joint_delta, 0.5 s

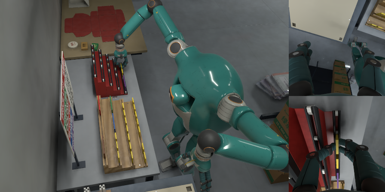R joints 59 116 -92 106 -75 47 10, 250 -586 848, -1 -1 -100, -98 21 1, 0, tips 0 -8 145, 12 10 146, -12 9 146. L joints 117 108 -81 113 -64 105 -57, 332 407 1155, 0 0 -100, 0 -100 0, 126, tips 0 75 145, 12 -74 147, -12 -74 147. Torso joints 475. Base. Camera 717 689 2083, -30 -58 -76, -90 42 4

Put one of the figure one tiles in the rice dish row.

R500500500500500499500507t500496501i500504500m500504500 B500500500
